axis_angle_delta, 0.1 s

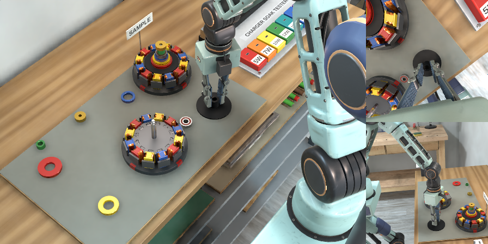R 433 -164 47, 0 0 -100, -50 -87 0, 23. Base. Camera -117 623 1106, 41 -49 -77, -77 -64 0

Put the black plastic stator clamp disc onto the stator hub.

position: 0.1 0.2 0.5; rotation: -0.46 -0.86 0.23 0.1; gripper: 0.0
base: 0.0 0.0 0.0
